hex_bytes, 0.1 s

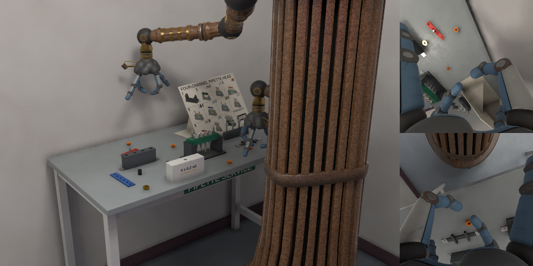R 262 870 2123, 0 100 0, -89 0 47, 31, tips 0 -25 162, 146 0 157, 0 26 163, -146 0 157. L -261 659 2316, 0 100 0, -80 0 60, 32, tips 0 25 163, 144 0 159, 0 -26 163, -146 0 158. Base. Camera 909, 0 35 94, 100 1 0

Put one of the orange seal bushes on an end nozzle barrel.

7CF8387F07FE804698D67800800800800800800800800800800800800800800800800800800D6F800800800800800800800800800800800800800800800
